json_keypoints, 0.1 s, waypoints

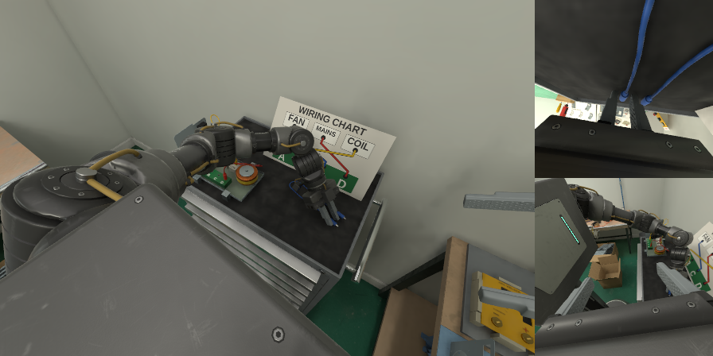R 348 -85 408, -26 87 -42, 95 30 3, 110. L 511 102 16, -15 -68 -71, 98 -21 0, 21. Base. Head 39 51. Camera 109 48 654, 49 40 -78, 63 -78 0
{"right": {"points": [378.7, -189.0, 459.0, 285.6, -104.4, 406.1, 409.6, -65.3, 410.3]}, "left": {"points": [528.7, 183.7, 101.4, 530.8, 97.4, 15.6, 491.0, 106.0, 15.6]}, "base": [0.0, 0.0, 0.000], "head": [0.681, 0.888]}

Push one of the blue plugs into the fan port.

{"right": {"points": [379.3, -188.7, 458.9, 286.2, -104.1, 406.0, 410.1, -65.0, 410.2]}, "left": {"points": [527.1, 183.8, 100.1, 520.2, 100.4, 13.5, 500.6, 104.5, 13.4]}, "base": [0.0, 0.1, 0.000], "head": [0.671, 0.874]}
